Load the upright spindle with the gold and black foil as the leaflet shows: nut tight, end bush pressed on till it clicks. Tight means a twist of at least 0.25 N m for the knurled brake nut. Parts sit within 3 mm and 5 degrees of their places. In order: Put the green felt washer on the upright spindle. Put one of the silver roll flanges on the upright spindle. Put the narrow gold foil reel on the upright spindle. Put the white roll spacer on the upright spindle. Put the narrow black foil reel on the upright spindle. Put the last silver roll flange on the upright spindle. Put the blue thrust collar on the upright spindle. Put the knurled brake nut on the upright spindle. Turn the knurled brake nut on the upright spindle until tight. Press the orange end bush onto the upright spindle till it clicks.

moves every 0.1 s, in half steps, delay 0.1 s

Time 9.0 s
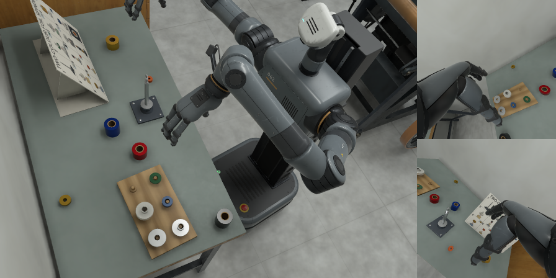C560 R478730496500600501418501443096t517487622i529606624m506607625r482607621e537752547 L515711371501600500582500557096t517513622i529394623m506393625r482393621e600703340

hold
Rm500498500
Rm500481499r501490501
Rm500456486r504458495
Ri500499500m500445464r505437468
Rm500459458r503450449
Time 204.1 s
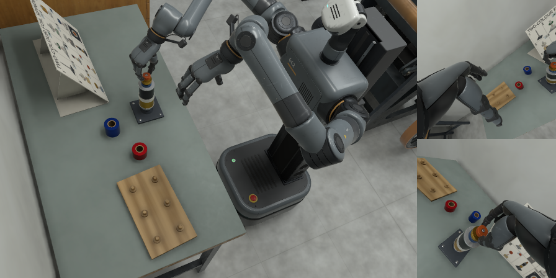C560 R478768456500600500426500433012t516526624i525564625m506545564r486542557e546722549 L523711402500600499590500543096t517513622i529394623m506393625r482393621e602702357

Rt502512497i499489496
Rt503513497i499488496m500500499
Rt503515496i499486495
R500502500t503516496i499485495
R500498500
hold
R500498500t503513497i499487496r500501499
Rt502508498i499492498
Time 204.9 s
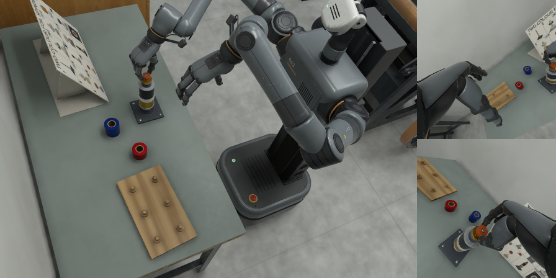C560 R478768456500600500426500433011t516526623i525563625m506545563r486543556e546722549 L523711402501600499590500543096t517513622i529394623m506393625r482393621e602702357

Rt502507498i499493498
Rt502507499r500500501
Rm500500501
Rt502506499i500495499
Rt501502500i500498500m500500501r500500499
R502500499t500500499i500501500m500500499
Rt500499500i500501500m500500499
R500502500t500498500i500502500
Rt500498500i500502500
R500496500t500495500i500506500m500500502r500499502
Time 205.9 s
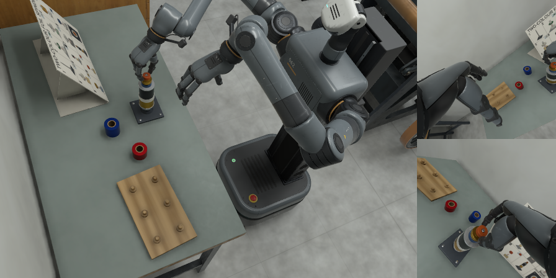C560 R478768456500600500426500433015t516523624i525566625m506545563r486543556e546722549 L523711402501600499590500543096t517513622i529394623m506393625r482393621e602702357

R502478499t500490500i501511500m500499506r500499505
R503454500i501511500m500498507r500499506
R514428501m500499507r500499505
R530412502m500500505r500499505
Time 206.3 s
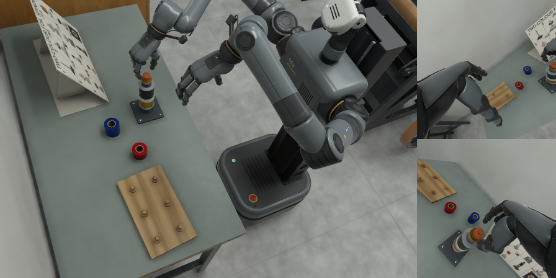C560 R478763456500600500426500433028t516515624i526576625m506544569r487542560e546721548 L523711402501600499590500543096t517513622i529394623m506393625r482393621e602702357

R551412502t501499500m500501504r500499504
R564422502r500499503e526470513
R558442502e522476511
R540462501
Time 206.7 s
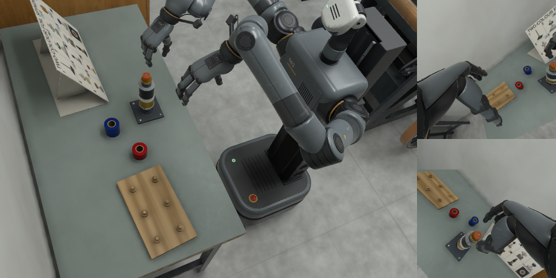C560 R490743456499600500426499433032t517513624i526579625m506544574r487540566e550715551 L523711402501600499590500543096t517513622i529394623m506393625r482393621e602702357

R518482500
hold
R500500500
hold
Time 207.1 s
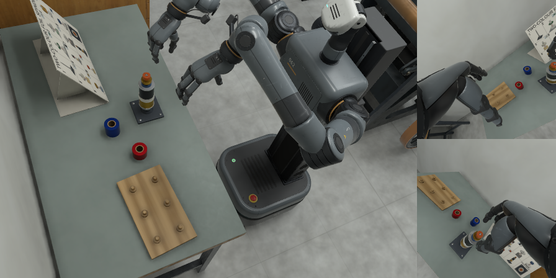C560 R493740456500600500426500433032t517513624i526579625m506544575r487540566e552714552 L523711402501600499590500543096t517513622i529394623m506393625r482393621e602702357

hold
hold
hold
hold
hold
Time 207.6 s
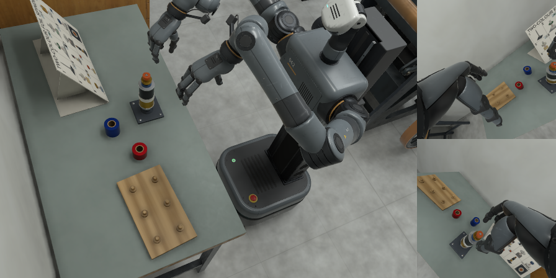C560 R493740456500600500426500433032t517513624i526579625m506544575r487540566e552714552 L523711402501600499590500543096t517513622i529394623m506393625r482393621e602702357

hold
hold
hold
hold
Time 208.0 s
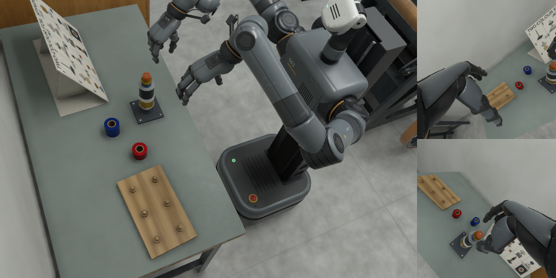C560 R493740456500600500426500433032t517513624i526579625m506544575r487540566e552714552 L523711402501600499590500543096t517513622i529394623m506393625r482393621e602702357

done
